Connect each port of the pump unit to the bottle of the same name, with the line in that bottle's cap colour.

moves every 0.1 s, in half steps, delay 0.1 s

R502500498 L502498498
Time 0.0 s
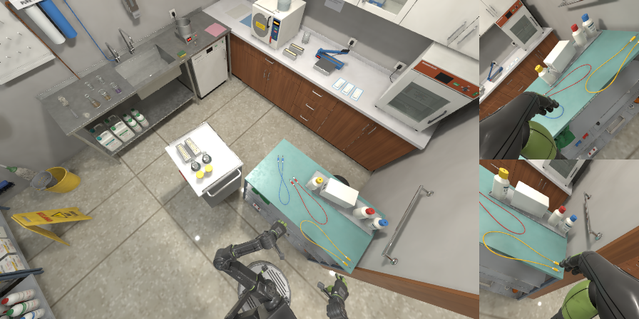C566 R627800196500600500582500558096t515488623i521606624m504606625r487607622l472604602e639747111 L560801262500600500418500443096t515512623i521394624m504394625r487393622l472396602e478789226

R502504498 L502504498
R502518498e500518502 L502518498e500520500
R502536498e500536502 L502534498e500536500
R502546498e500544504 L502544498e498546500
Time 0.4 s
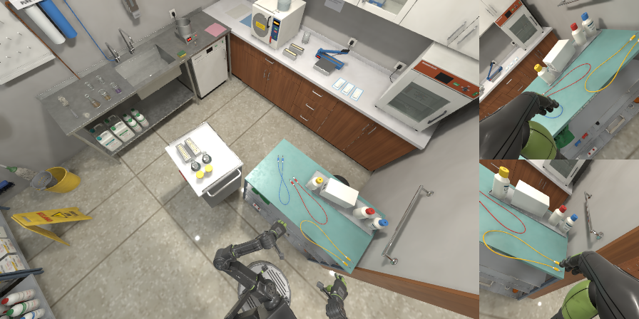C566 R627803196500600500582500558096t515488623i521606624m504606625r487607622l472604602e639748111 L561804262500600500418500443096t515512623i521394624m504394625r487393622l472396602e478791226

R502546498e500542504 L500546498e498546500
R502542498e498540502 L502540498e498542500
R502536498e498540502 L502536498e502540500
R502526498e496540500 L502526498e504536502
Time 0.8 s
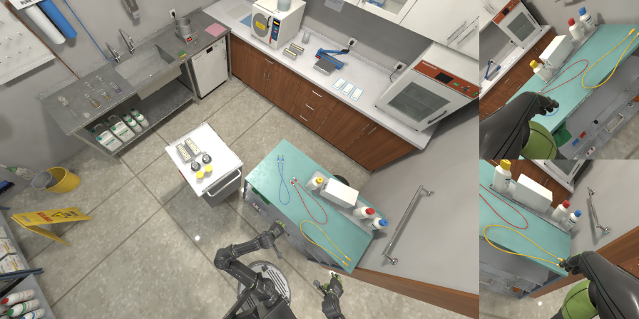C566 R627813196500600500582500558096t515488623i521606624m504606625r487607622l472604602e639758111 L560814262500600500418500443096t515512623i521394624m504394625r487393622l472396602e478801225

L502510500
hold
hold
hold
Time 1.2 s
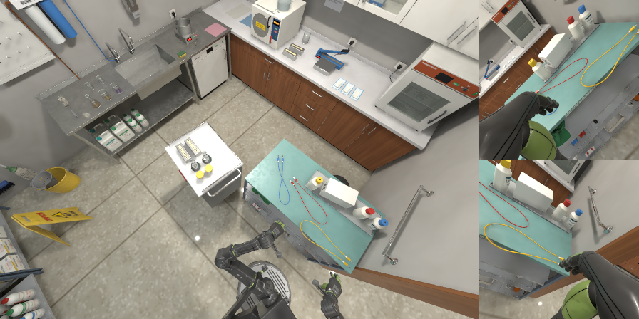C566 R627815196500600500582500558096t515488623i521606624m504606625r487607622l472604602e639763111 L560817262500600500418500443096t515512623i521394624m504394625r487393622l472396602e479805226

hold
hold
B505504506
B513511516
B521518527
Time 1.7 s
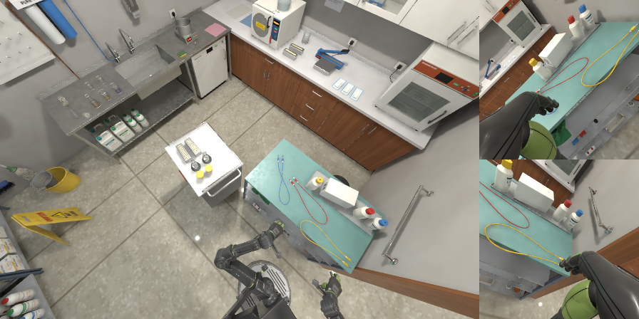C566 R626815198500600500581500559096t515488623i521606624m504606625r487607622l472604602e639763112 L559816262500600501419501442096t515512623i521394624m504394625r487393622l472396602e478805226

B529525537
B536532545
B541537552
B545540558
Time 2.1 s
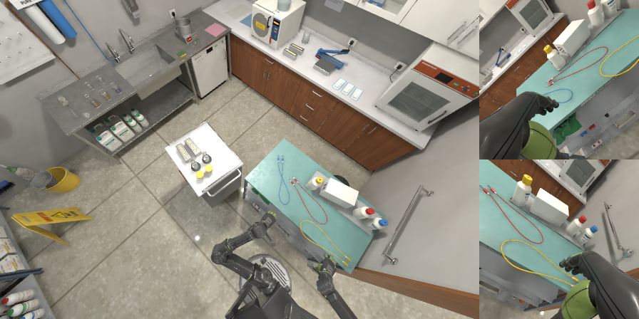C566 R623816224500600500573500568096t515488623i521606624m504606625r487607622l472604602e644763136 L548817280500600500427500432096t515512623i521394624m504394625r487393622l472396602e472805232

B547542561
B548543563
B547543561
B543540556
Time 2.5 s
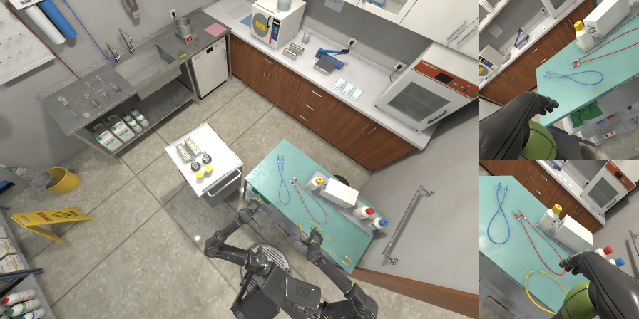C566 R609816261500600500559500581096t515488623i521606624m504606625r487607622l472604602e648763179 L525817302500600500441500419096t515512623i521394624m504394625r487393622l472396602e461805240

B539536551
B535531546
B528524537
B521518527
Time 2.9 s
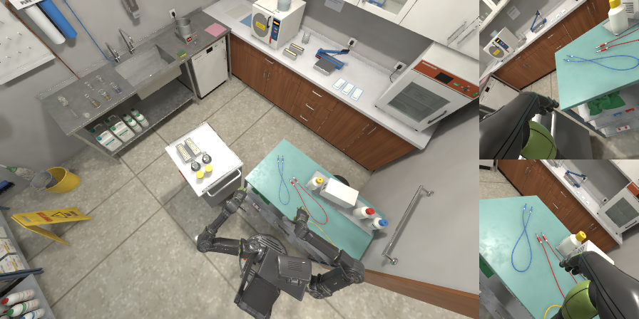C566 R594816290500600500546500589096t515488623i521606624m504606625r487607622l472604602e644763215 L504817317500600500454500411096t515512623i521394624m504394625r487393622l472396602e449805246

R502498494 B512510515
hold
hold
hold
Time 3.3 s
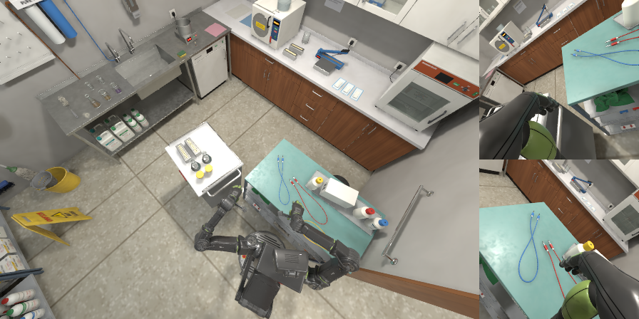C566 R589816296500600500542500591096t515488623i521606624m504606625r487607622l472604602e642763227 L499817320500600500457500410096t515512623i521394624m504394625r487393622l472396602e445805247

hold
hold
hold
hold
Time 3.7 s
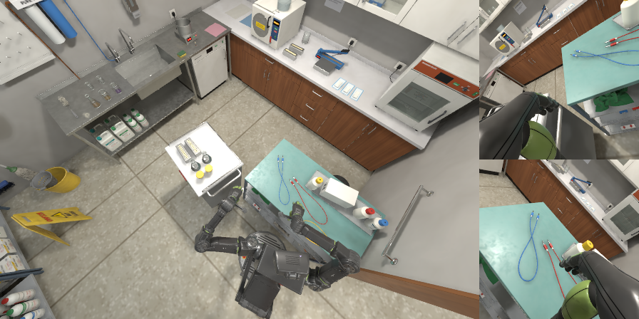C566 R589816295500600500542500591096t515488623i521606624m504606625r487607622l472604602e642763227 L499817319500600500457500410096t515512623i521394624m504394625r487393622l472396602e446805247

hold
hold
Rm500497500
Ri498500500m500480498r500487501l500497502
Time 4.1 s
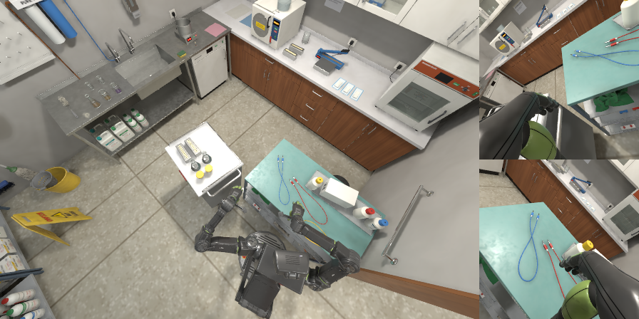C566 R589816295500600500542500591096t515488623i521606624m504606625r487607622l472604602e642763227 L499817319500600500457500410096t515512623i521394624m504394625r487393622l472396602e446805247

Ri496500500m500453483r500460494l502476507
Ri495500500m502445459r502440468l506444494
Rm503463455r503451451l507440465
Ri498500500m502487469r503478455l504465454
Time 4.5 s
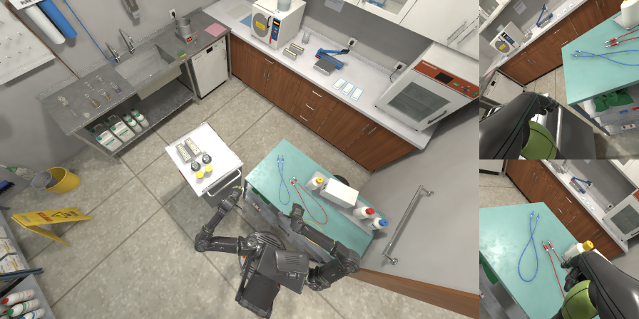C566 R589816295500600500542500591074t515488623i517605624m505549595r488551601l476558604e642763227 L499817319500600500457500410096t515512623i521394624m504394625r487393622l472396602e446805247

Rl501493468
Rl500501487
Rr500500498
Rr500500499l501500498 L502498502
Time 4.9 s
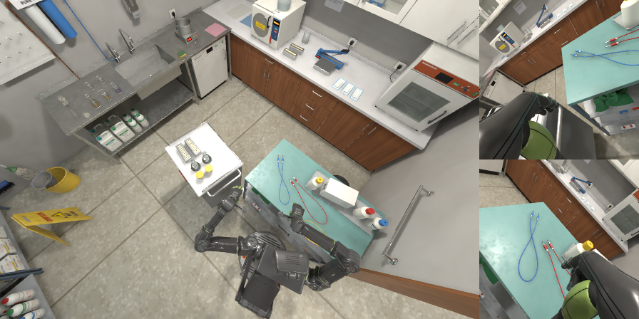C566 R589816295500600500542500591072t515488623i515605624m506544575r490540567l478539562e642763227 L499817319500600500457500410096t515512623i521394624m504394625r487393622l472396602e446805247

Rl500500498 L503502506502502498500
L505506512502506494500
Rl500500499 L506510519505508490500
L510514525509512487500
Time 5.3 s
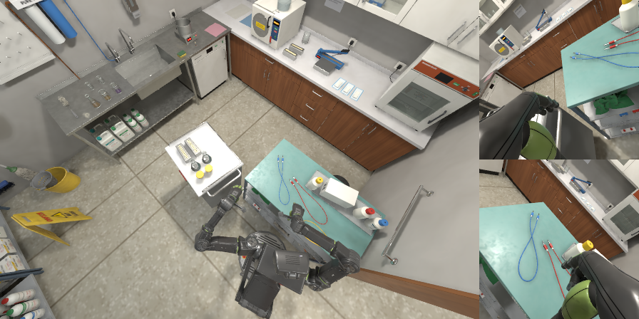C566 R589816295500600500542500591072t515488623i515606624m506544575r490540567l478539560e642763227 L499818321503600502455503411096t515512623i521394624m504394625r487393622l472396602e445807248

L517518532511516485500
L525520538513518485500e493548532
L533520543515520483500e495554538
L544518548517524483500e500548544
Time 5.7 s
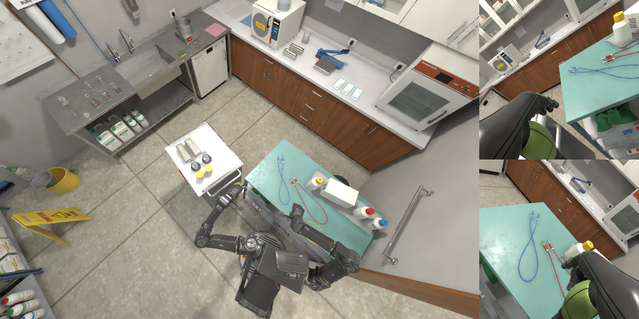C566 R589816295500600500542500591072t515488623i515606624m506544575r490540567l479539560e642763227 L503823329516598510445517418096t515512623i521394624m504394625r487393622l472396602e443816253

L552516548519526486500e504542547
L562512547523526486500e510540553
L572506546525526488500e512534553
L577502541527524492500e515522555
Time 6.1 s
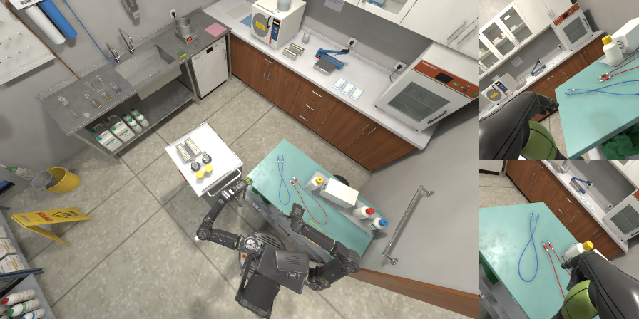C566 R589816295500600500542500591072t515488623i515606624m506544575r490540567l479539560e642763227 L516826341530593520433536434096t515512623i521394624m504394625r487393622l472396602e444826264

L581498537529524494500e520514554
L582492531527524494500e520506552
L578490525526522498500
L571486518526518500500
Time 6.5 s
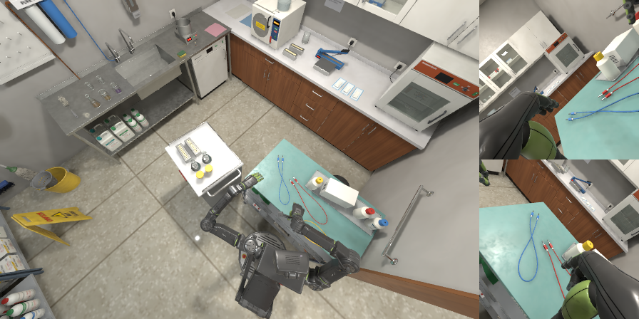C566 R589816296500600500542500591072t515488623i515606624m506544575r490540567l479539560e642763227 L533826350539587532425550456096t515512623i521394624m504394625r487393622l472396602e449829277

Re500500502 L563486513524516500500e521490534
L553486510522512502500e518484526
R500498498 L549484508522510502500e518482524
L536492505514508501500e511488513
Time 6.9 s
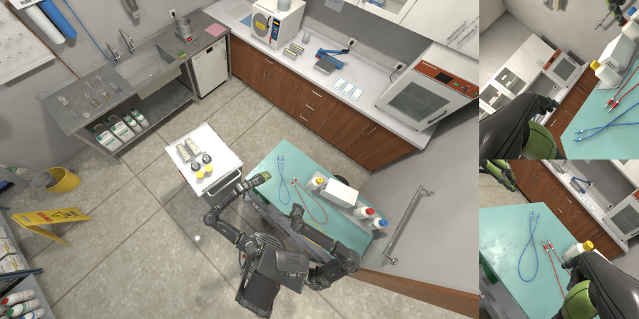C566 R589816296500600500542500591072t515488623i515606624m506544575r490540567l479539560e642763227 L546823353542580543420555474096t515512623i521394624m504394625r487393622l472396602e454828285

L520496502508506501500
L508494499
L504496498502500500500
hold
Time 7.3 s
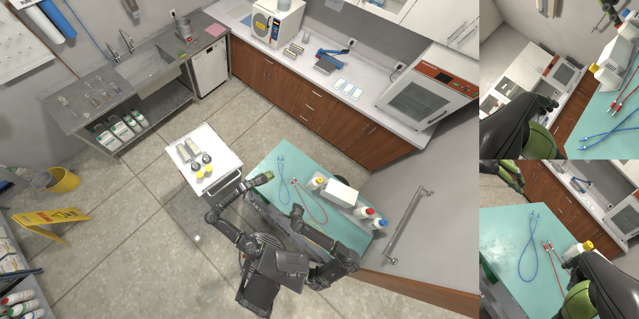C566 R589816296500600500542500591072t515488623i515606624m506544575r490540567l479539560e642763227 L550822354543578545419556480096t515512623i521394624m504394625r487393622l472396602e456826287

hold
L502498496
hold
R506502502500502500500t500511502i500489502
R511508513502504502500
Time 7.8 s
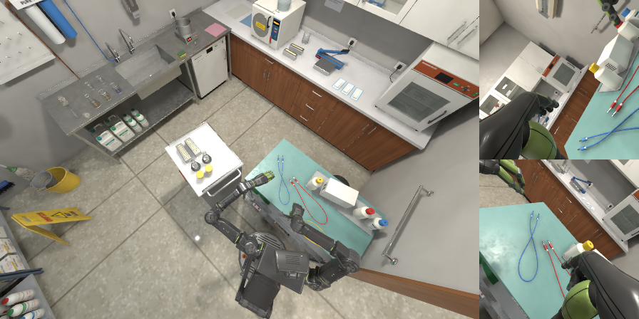C566 R589816296500600500542500591072t515488623i515606624m506544575r490540567l479539560e642763227 L550822354543578546419556480096t515512623i521394624m504394625r487393622l472396602e456826287

R519518532504510504500t500513500i500487499
R532530551506516504500t500509496i500489492
R541542566505520506500t500509491i500488486
R544548576507522507500t501512484i501489485e495522540
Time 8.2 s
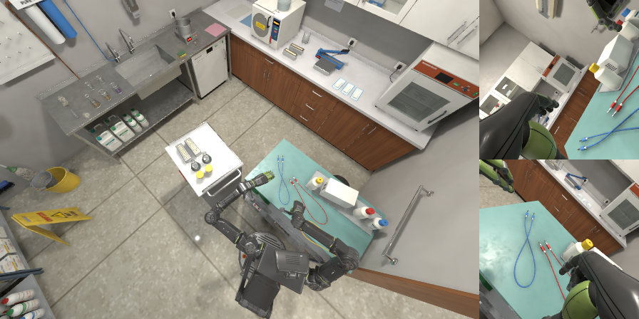C566 R593820303498600502549499587047t515503624i515588623m506544575r490540567l479539560e642765231 L550822354543578546419556480096t515512623i521394624m504394625r487393622l472396602e456826287

R546548578507524507500t501511486i501490490e491524541
R546546578507524507500t501512491i501490496e492530546
R548548578509524507500t501510496i501494499e494534550
R548550578509526509500t501508499i501495500e492538549
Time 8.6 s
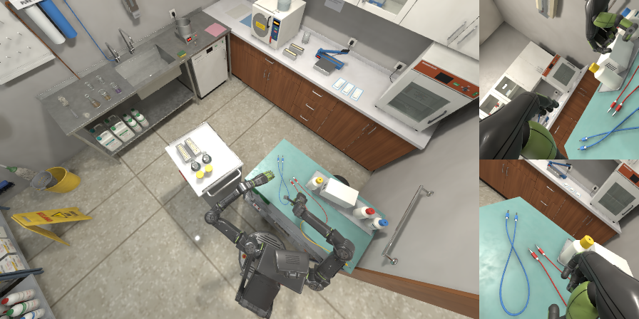C566 R603831321493599507564499577025t517518608i516573608m506544575r490540567l479539560e641771240 L550822354543578546419556480096t515512623i521394624m504394625r487393622l472396602e456826287

R548548578509526509500t500506500e494546552
R546548578509524507500t499502499i501493498m500500498r500500498l500501499e501560558
R544548578509524507500t499498500i500497500m500499500r500500499l500501500e507574561
R544552576507522507500t501501500e507588561
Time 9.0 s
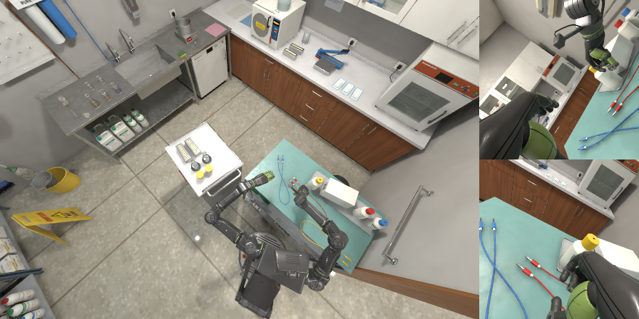C566 R613842339489598515577499563014t517527606i518567607m506544574r490540566l479539559e641782252 L550822354543578546419556480096t515512623i521394624m504394625r487393622l472396602e456826287

R537558567508520505500t501504499i501495499m500499500e507596555
R526566552506516504500t501514494i502486493m500500497r500501498l501500498e504596548
R513560535506510502500t500501500i500501500m500501500r500500501l500499500e501580534
R505544516504506500500e502560520
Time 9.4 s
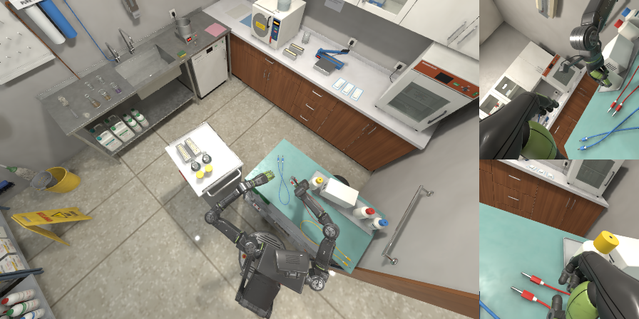C566 R620855355487597521586500551004t518531604i519559605m506543573r490540565l479540559e643802264 L550822355542578546419556480096t515512623i521394624m504394625r487393622l472396602e456826287

R500522502502502500500l500500501e501530510
R500506498i499503501e500512504
hold
hold
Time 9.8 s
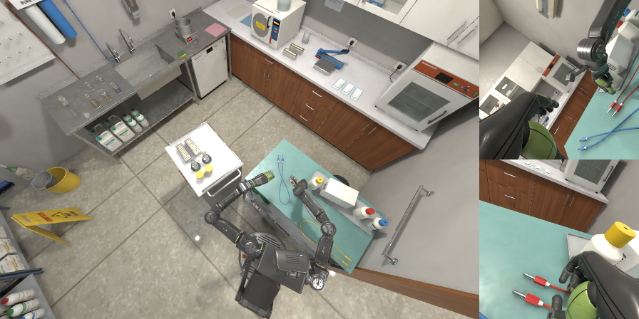C566 R621862358487597522587500549010t517529606i518565607m506544574r490540566l479539559e644810267 L550822354543578546419556480096t515512623i521394624m504394625r487393622l472396602e456826287

hold
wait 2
R500496494
hold
R502496496
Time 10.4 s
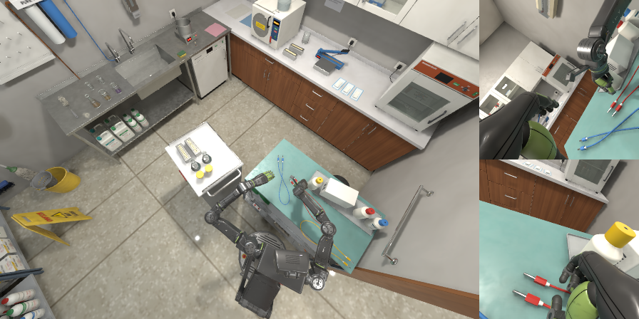C566 R621862357487597523587500549011t517529606i517565607m506544574r490540566l479539559e644810267 L550822354543578546419556480096t515512623i521394624m504394625r487393622l472396602e456826287

hold
hold
R498504498
R494516500500498500500e500522506
R488534503500496500500e501544510
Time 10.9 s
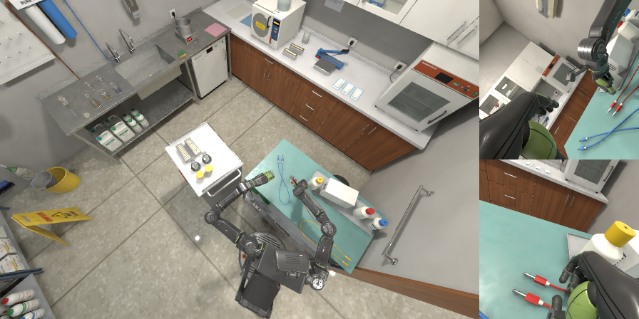C566 R620863357487597523587500549011t517529606i517565607m506544574r490540566l479539559e644810267 L550822354543578546419556480096t515512623i521394624m504394625r487393622l472396602e456826287

R486548505500494500500e499554512
R486552503500494500500e497554512
R488548501500494500500e497550510
R492534499e498538506
